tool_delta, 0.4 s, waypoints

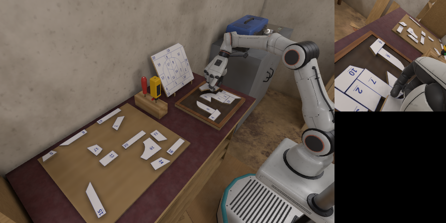R 304 696 976, 2 100 -1, -64 1 -77, 21, tips 25 37 155, 24 95 157, 9 64 89, -14 61 79, -31 60 72. Base. Camera 744, 1 67 74, 100 -1 0

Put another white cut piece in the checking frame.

R500501508501497493485t501517494i502486494m500500500r499500500l501500500 B500500500
